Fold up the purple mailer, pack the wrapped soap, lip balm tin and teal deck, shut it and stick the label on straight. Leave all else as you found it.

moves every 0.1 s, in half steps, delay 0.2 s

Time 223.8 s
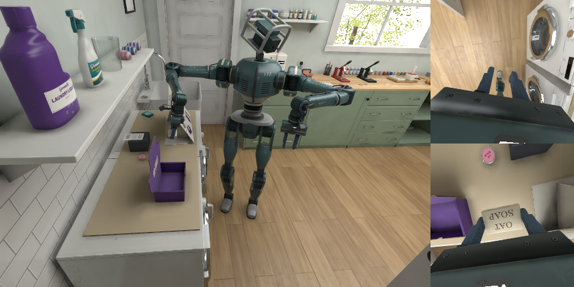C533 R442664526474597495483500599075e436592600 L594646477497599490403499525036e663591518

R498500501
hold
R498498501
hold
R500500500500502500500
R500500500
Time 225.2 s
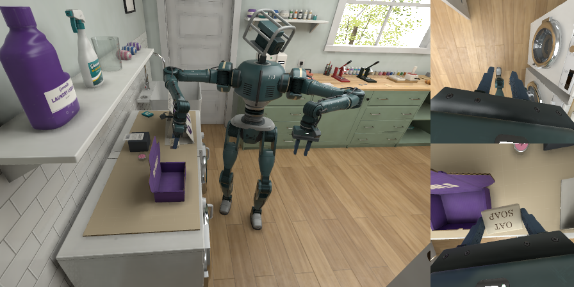C533 R452664493475597493474500597075e440592560 L609646459498599490401499516036e674591505

B529509522
B515504511
hold
hold
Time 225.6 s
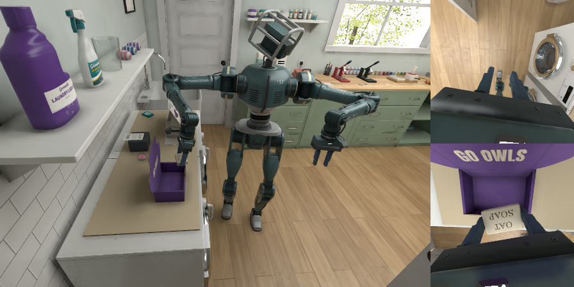C533 R464664466475597492466500594075e445592537 L622647445498599490400499507036e682591498

hold
hold
R501500497
hold
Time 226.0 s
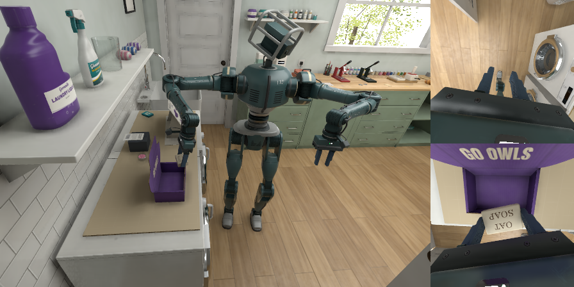C533 R463664467476597491466500594075e444592538 L622646446499599489400499507036e682591498

hold
R469522478500512500500
R436544454500524500500
R429552449500528500500
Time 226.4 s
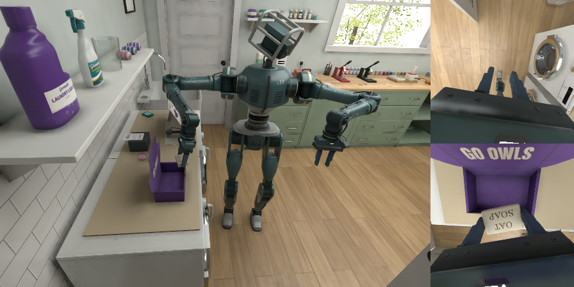C533 R462664466476597491467501595075e445593536 L622646446499599489400499507036e682591498

R434546453500526500500
R448534464500518500500
R465522475498512501500
R481512485498508501500
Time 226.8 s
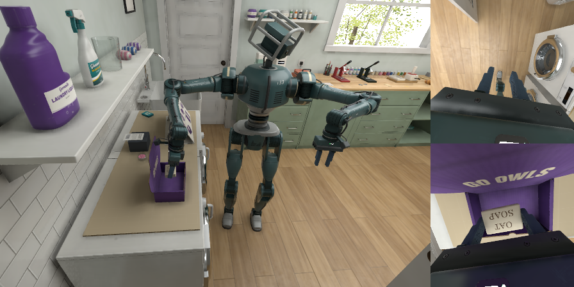C533 R447675455474597497487499599075e449597526 L622646446499599489400500507036e682591498

R492506493
hold
hold
hold
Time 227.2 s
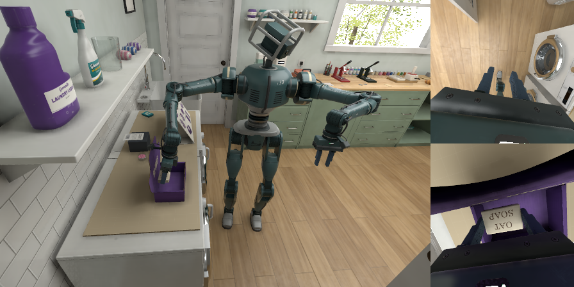C533 R444678453474597498492500600075e451598524 L622646446499599489400499507036e682591498

hold
hold
R498498501
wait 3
R498534501500498500500
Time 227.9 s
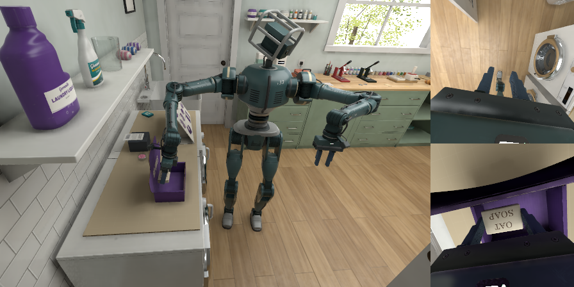C533 R443677453474597498492500600075e451598525 L622646446499599489400499507036e682591498

R496568500500496500500e511520486
R496580500
R497574499
R500556500
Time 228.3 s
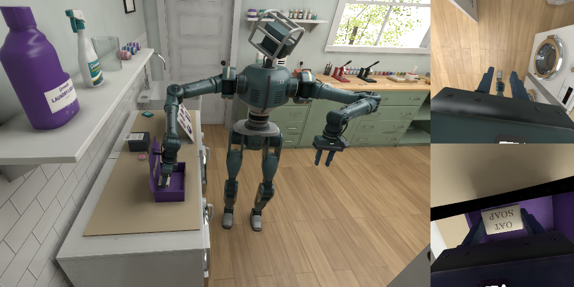C533 R443689453474597497490500599075e453602522 L622646446499599489400499507036e682591498

R502532499500500500510
R500514500500500500508
hold
hold
